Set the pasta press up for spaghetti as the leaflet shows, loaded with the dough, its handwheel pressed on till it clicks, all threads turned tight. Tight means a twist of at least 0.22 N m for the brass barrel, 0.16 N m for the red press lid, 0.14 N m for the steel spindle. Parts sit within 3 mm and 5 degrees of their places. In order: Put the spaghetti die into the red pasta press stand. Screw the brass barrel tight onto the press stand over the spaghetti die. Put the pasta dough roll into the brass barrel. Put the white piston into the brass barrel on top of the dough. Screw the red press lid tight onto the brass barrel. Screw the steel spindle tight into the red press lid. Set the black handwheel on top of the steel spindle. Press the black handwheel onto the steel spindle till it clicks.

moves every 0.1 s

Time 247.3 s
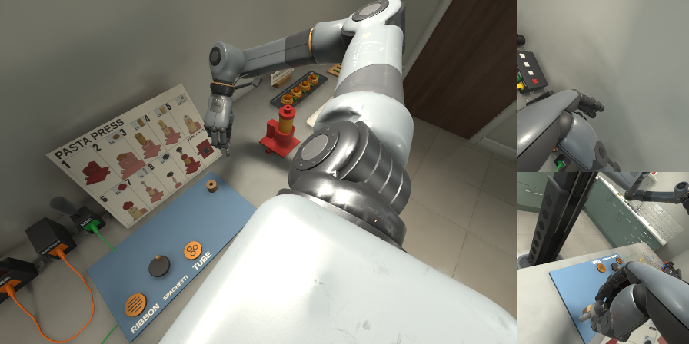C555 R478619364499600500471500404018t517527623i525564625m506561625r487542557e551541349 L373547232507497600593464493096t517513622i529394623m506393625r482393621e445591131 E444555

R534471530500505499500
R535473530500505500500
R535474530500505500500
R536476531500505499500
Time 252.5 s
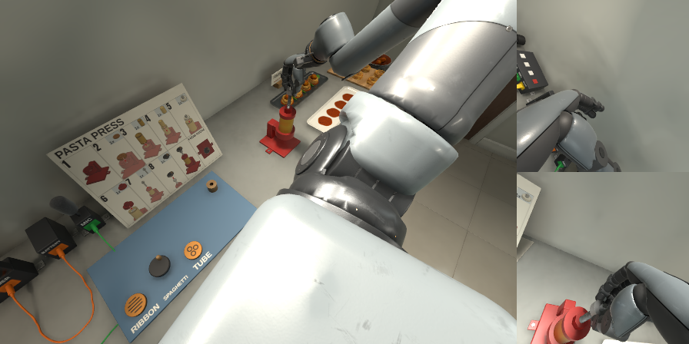C555 R528603403499600500454500589018t517528623i525565625m506562625r486543556e566500317 L373547232507497600593464493096t517513622i529394623m506393625r482393621e446591131 E444555

hold
hold
R500499499t501511497i500493498m500494498
R499500499501498501500t500504499i500498499m500498499
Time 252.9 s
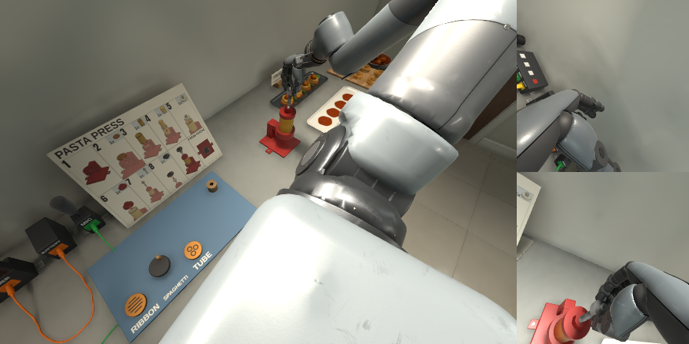C555 R528603403500600500454500589018t517528623i525565625m506562625r486543556e565500317 L373547232507497600593464493096t517513622i529394623m506393625r482393621e446591131 E444555

R499501498500494501500t500499500i500501500m500501500
R499500498500488500500t500499500i500501500m500501500
R499500499500473499500t500498500i500501500m500501500
R499500499500457500500t500497500i500502500m500502500
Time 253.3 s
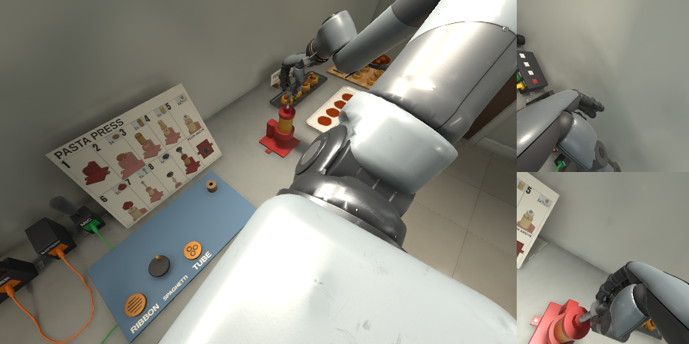C555 R527603403500600500435500576022t517526623i525567625m506564625r486543556e566502319 L373547232507497600593464493096t517513622i529394623m506393625r482393621e445591131 E444555

R500501499500449500500t500494500i500505500m500507499r500499502
R501501499500448500500i501505500m500510499r500499505
R501500499500449500500t500498500m500507499r500497506
R501500500500449500500m500502500r500498506
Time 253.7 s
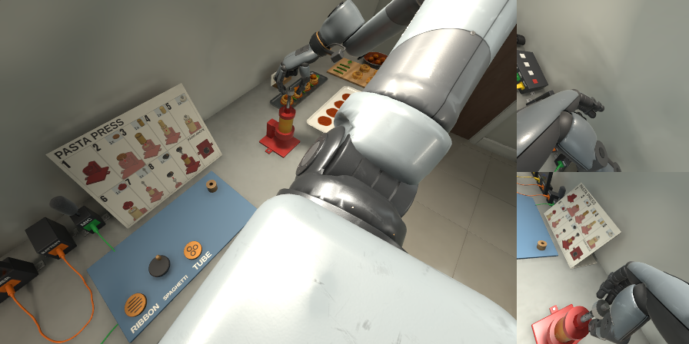C555 R528604403500600500400500509035t517521623i526572625m506573624r487541561e565512330 L373547232507497600593464493096t517513622i529394623m506393625r482393621e445591131 E444555

R500500500500449500500r500499505
R500500500500448500500
R500500501500448500500r500501502
R500500501500449499500
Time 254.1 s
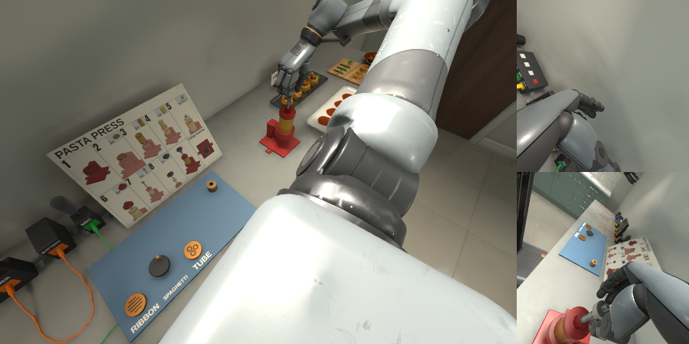C555 R528604403499600501424500435034t517522623i526572625m506572625r487540566e562530342 L373547232507497600593464493096t517513622i529394623m506393625r482393621e445591131 E444555

R500500500500449499500r500500501
R499499500500452499500e475522517
R498498500500471499500
R498498500500490499500
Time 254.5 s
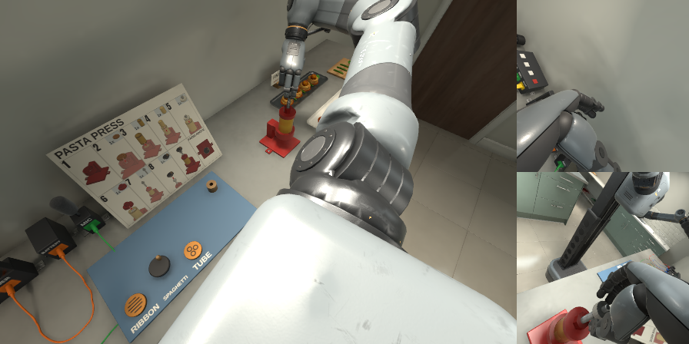C555 R528604403500600500477500403034t517522623i526572625m506572625r487540567e554541348 L373547232507497600593464493096t517513622i529394623m506393625r482393621e446591131 E444555

hold
hold
R500500501t500502500i500496500m500497500
Rt500504500i499494500m500495500
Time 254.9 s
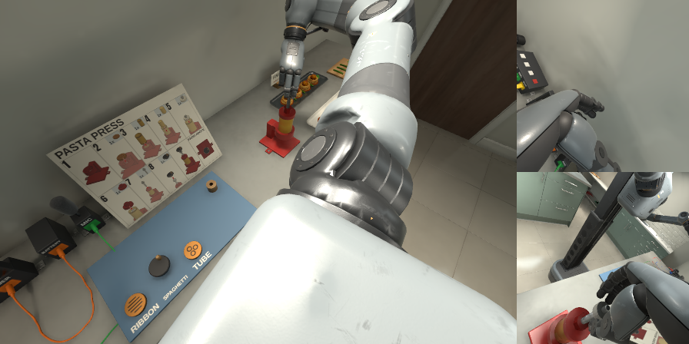C555 R528604403500600500479500402033t517522623i526571625m506572625r487540567e553541349 L373547232507497600593464493096t517513622i529394623m506393625r482393621e445591131 E444555

Rt500504500i499494500m500495500
Rt500504500i499494500m500495500
Rt500503500i499494500m500495500
Rt500503500i499494500m500495500
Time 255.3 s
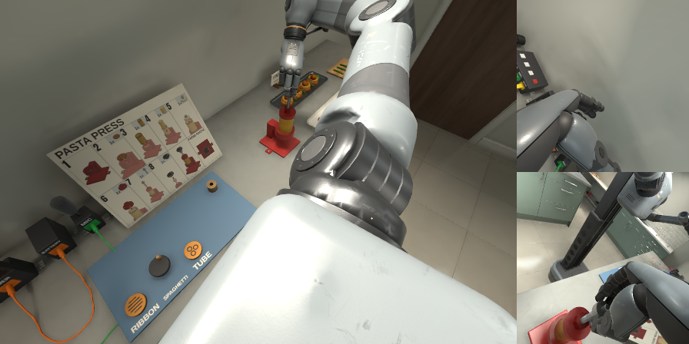C555 R528604403501600500479500402022t517526623i525564625m506566625r487540567e553541349 L373547232507497600593464493096t517513622i529394623m506393625r482393621e446591131 E444555

Rt500501500i500497499m500499499
Rt500508498i500495498m500497498r500500498
Rt501514496i499493497m500494497r500500497
Rt501515495i499492497m500493497r500500497
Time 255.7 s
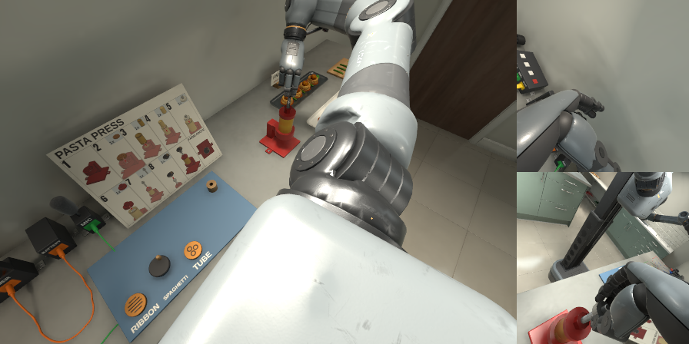C555 R528604403501600500479500402019t517528623i525563625m506565624r487540565e553541349 L373547232507497600593464493096t517513622i529394623m506393625r482393621e446591131 E444555

R500499500500501500500t502515496i499491497m500492497r500500497
R500499500500507500500r500500497
R500499499500516500500r500500497
R500500499500531500500r500500497
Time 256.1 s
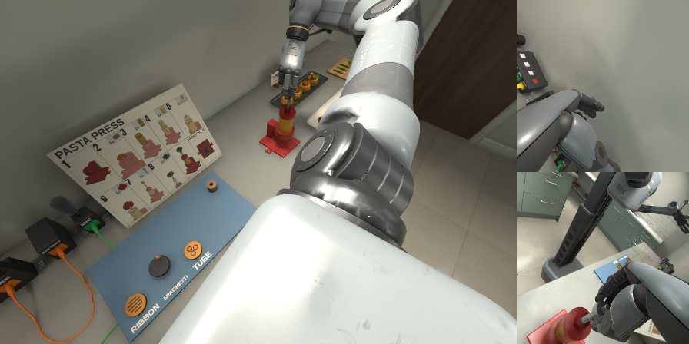C555 R528604403501600500462500408019t517528623i525562625m506564624r487540561e555540348 L373547232507497600593464493096t517513622i529394623m506393625r482393621e446591131 E444555

R500500499500545501500
R500500499500552501500m500493498r500501497
R499500500500553500500
R499500500500553500500
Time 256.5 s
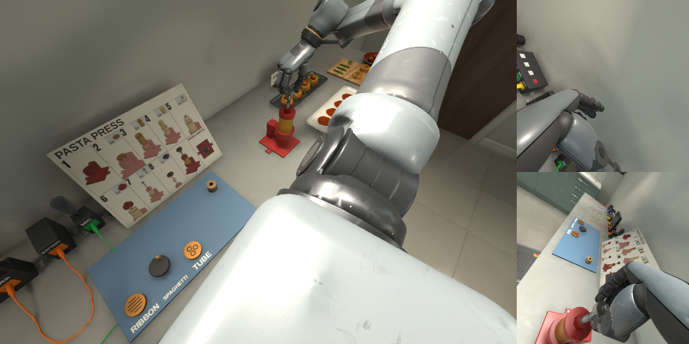C555 R528604403501600500408501460019t517528623i525562625m506564624r487541557e563526340 L373547232507497600593464493096t517513622i529394623m506393625r482393621e445591132 E444555

R499500500500553501500r500501499
R500500501500553501500e506462471
R500500501500552500500
R500500501500552500500
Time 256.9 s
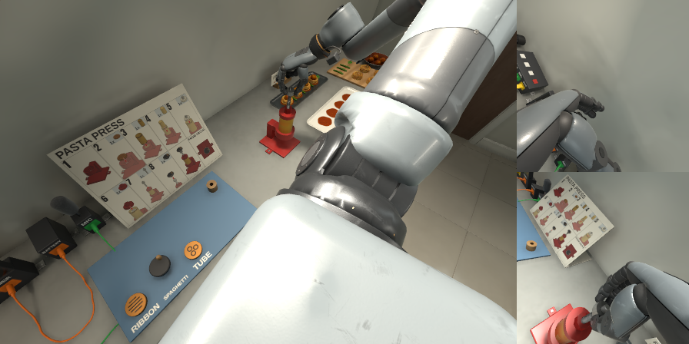C555 R527604403500600499408500539019t517528623i525562625m506564624r487542557e565509327 L373547232507497600593464493096t517513622i529394623m506393625r482393621e446592132 E444555

R500500502500552500500
R500500502500552500500
R501500501500548500500
R501500500501530499500
